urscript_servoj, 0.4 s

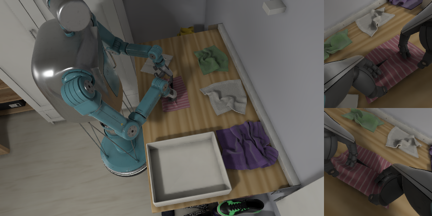R joints 22 11 -45 96 18 -83 58, 379 -22 823, -38 27 -88, 91 -6 -41, 36, tips 15 21 124, 21 73 126, 4 71 125. L joints 19 17 -35 98 25 -82 40, 387 94 821, -42 -22 -88, -91 6 42, 37, tips 15 -21 124, 21 -73 125, 4 -73 125. Torso joints 391. Base. Camera 328 -798 1915, 1 55 -84, 98 -18 -11
servoj([0.3873, 0.1954, -0.7939, 1.6675, 0.3166, -1.4470, 1.0065]) # right
rq_move(160) # right
set_thumb([0.015, 0.021, 0.124]) # right
set_index([0.021, 0.073, 0.126]) # right
set_middle([0.004, 0.071, 0.125]) # right
servoj([0.3257, 0.2990, -0.6128, 1.7054, 0.4388, -1.4388, 0.6967]) # left
rq_move(157) # left
set_thumb([0.015, -0.021, 0.124]) # left
set_index([0.021, -0.073, 0.125]) # left
set_middle([0.004, -0.073, 0.125]) # left
set_torso([0.391])
set_base([0.000, 0.000, 0.0000])

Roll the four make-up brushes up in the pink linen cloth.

servoj([0.3683, 0.2018, -0.7985, 1.6874, 0.3106, -1.4519, 1.0142]) # right
rq_move(152) # right
set_middle([0.003, 0.078, 0.127]) # right
servoj([0.3030, 0.3077, -0.6140, 1.7308, 0.4356, -1.4417, 0.7047]) # left
rq_move(153) # left
set_thumb([0.015, -0.022, 0.124]) # left
set_index([0.021, -0.072, 0.125]) # left
set_middle([0.004, -0.076, 0.127]) # left
